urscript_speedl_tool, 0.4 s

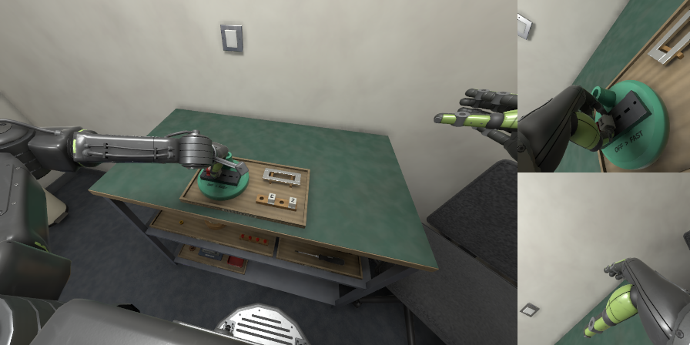R 340 157 297, -57 18 80, 81 -3 58, 96, tips 15 -12 123, 21 106 124, 4 106 125, -13 107 122, -28 104 102. L -135 444 422, -22 97 13, -25 7 -96, 14, tips 14 -27 123, 16 -66 126, 7 -45 63, -10 -42 56, -22 -41 51. Base. Camera 513, 0 73 68, 100 0 0

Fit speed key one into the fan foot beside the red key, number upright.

speedl(in_tool([0.000, 0.001, 0.001, 0.00, 0.00, 0.00]), a=5) # right
rq_move(0) # right
set_thumb([0.000, 0.000, 0.000]) # right
set_index([0.000, 0.000, 0.000]) # right
set_middle([0.000, 0.000, 0.000]) # right
set_ring([0.000, 0.000, 0.000]) # right
set_little([0.000, 0.000, 0.000]) # right
speedl(in_tool([0.000, -0.001, 0.000, 0.00, 0.00, 0.00]), a=5) # left
rq_move(184) # left
set_thumb([0.001, 0.013, 0.002]) # left
set_index([-0.002, 0.003, 0.000]) # left
set_middle([-0.002, 0.004, 0.019]) # left
set_ring([0.000, 0.002, 0.012]) # left
set_little([0.000, 0.006, 0.017]) # left
set_base([0.000, 0.000, 0.000])
